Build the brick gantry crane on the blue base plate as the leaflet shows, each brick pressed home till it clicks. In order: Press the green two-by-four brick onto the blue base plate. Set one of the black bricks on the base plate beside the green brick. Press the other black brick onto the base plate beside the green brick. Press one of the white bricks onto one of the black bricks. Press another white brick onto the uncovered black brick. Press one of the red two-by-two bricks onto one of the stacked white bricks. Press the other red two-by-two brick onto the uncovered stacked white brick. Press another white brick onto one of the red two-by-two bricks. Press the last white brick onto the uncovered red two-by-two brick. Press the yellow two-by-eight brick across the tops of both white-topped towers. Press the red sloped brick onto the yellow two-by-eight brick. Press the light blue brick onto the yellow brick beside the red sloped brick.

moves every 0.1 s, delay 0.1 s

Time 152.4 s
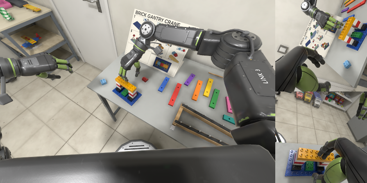C558 R497610343503599486404500474043t515518624i523576625m507575625r490540566l479539559e575552315 L420591329507589546414529457044t515483624i524424625m506423625r490460566l479461559e387602244 E497557

R521507519492533498500
R521506519492533499500e523498493
R522508519492533500500e522498492
R523510519492533501500e523500491
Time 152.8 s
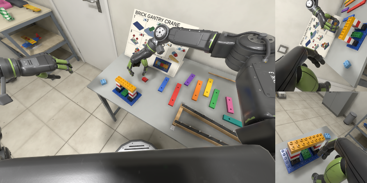C558 R505613351496597475402500518043t515518624i523576625m507575625r490540566l479539559e585552311 L420590329507589546414529457044t515483624i524424625m506423625r490460566l479461559e387602244 E497557

R523514519492533503500
R522519518493532503500
R520526515494527503500
R516532512496521503500
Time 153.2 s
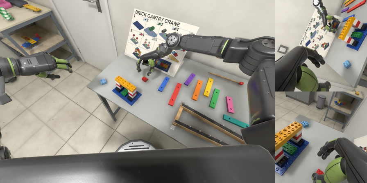C558 R514623359477593470422501563043t515518624i523576625m507575625r490540566l479539559e594554307 L419590329507589546414529458044t515483624i524424625m506423625r490460566l479461559e386602244 E497557

R509529507498513502500e502513498
R503521502e497510500
R500510499
hold
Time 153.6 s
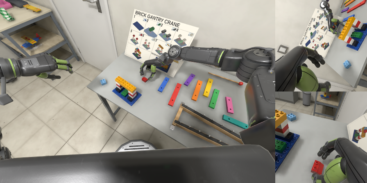C558 R515632360473592471428501569043t515518624i523576625m507575625r490540566l479539559e594560307 L419591329507589546414529457044t515483624i524424625m506423625r490460566l479461559e387603243 E497557

hold
R501499499
hold
R501503499
R500507499t500505500i500496500m499496500
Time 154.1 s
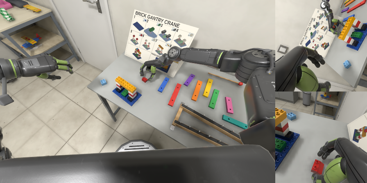C558 R515632360473592471427501569043t515518624i523576625m507575625r490540566l479539559e594561307 L419591329507589546414529457044t515483624i524424625m506423625r490460566l479461559e387603243 E497557

R500511499
R500512499i500496500
R500509499t500504500i500496500m500496500
R500504499
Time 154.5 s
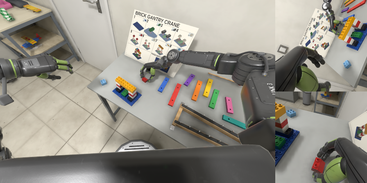C558 R515637360473592471427501569034t515522624i523571625m506571625r490540566l479539559e593564307 L419591329507589546414529457044t515483624i524424625m506423625r490460566l479461559e387603243 E497557

R501501499t500504500i500496500m500496500
Rt500501500i500496500m500496500
Rt500499500i500501500m500501500
Rt501511498i500497499m500497499r500500499l500500499
Rt502523493i499492497m500492497r500500497l500500498
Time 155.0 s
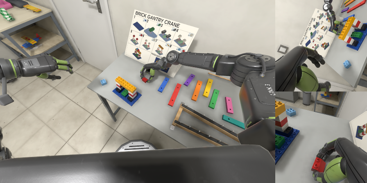C558 R515638360473592472427500569030t515523624i523569625m506568625r490540566l479539559e593565307 L419591329507589546414529457044t515483624i524424625m506423625r490460566l479461559e387603243 E497557

Rt503530490i499486496m499487496l501500497
Rt503527490m499487495r500500497
Ri498485496m499486495r500500497l501501498e501506499
Rl500500498e502511497
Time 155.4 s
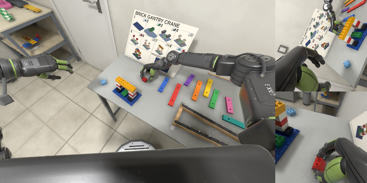C558 R515638360473592472427500569026t515528624i524568625m506568624r490540562l479539556e593565306 L419591329507589546414529457044t515483624i524424625m506423625r490460566l479461559e387603244 E497557

Rr500500497l500500498e502514496
R501500499e501515496
R501498499t502519494i499489497m500490497r500501497l500501498e501514496
R501494499t502522493i499487497m500488497l500501498
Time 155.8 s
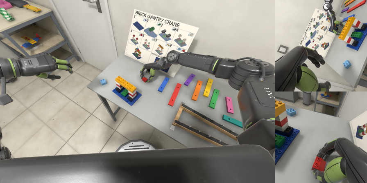C558 R515637360473592471427500569026t515527624i523568625m506568624r490540559l479540554e594571305 L419590329507589546414529457044t515483624i524424625m506423625r490460566l479461559e386602244 E497557

R500486498t502521493i499488497m499489496r500501498l500501498
R499475498500502501500t501518495i499490498m499490497
R497470495500506500500r499501499l500501499
R493471491500513500500
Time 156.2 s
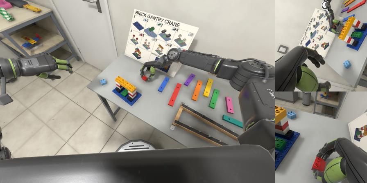C558 R514629359472592472430500572027t515526624i524568625m506568625r490541557l478541551e597566304 L419590329507589546414529457044t515483624i524424625m506423625r490460566l479461559e387602244 E497557

R490473488500518500500t502521494i499489497r499501499
R488475486500519500500t502524493i499488497m500489496r500501499
R488480486499519500500t503527491i498487496m500488495e500469502
R489486486499519500500t503528490i498486496m499487495e496478503
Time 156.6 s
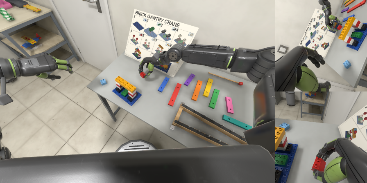C558 R510619355466592480450500586026t515527624i524568625m506568625r490542556l478542551e600552304 L419590329507589546414529457044t515483624i524424625m506423625r490460566l479461559e386602244 E497557

R489488487499518500500
R487488486500520500500
R483486482500526499500
R479484479500532499500
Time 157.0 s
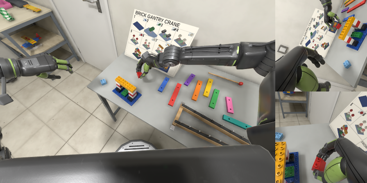C558 R504614350462592491477501597026t515527624i523568625m506568625r490543556l478542551e597551305 L419590329507589546414529457044t515483624i524424625m506423625r490460566l479461559e386602244 E497557

R477484477500536500500e460504520
R476486476500537500500e445500523
R475489476500537499500
R476493477500536498500
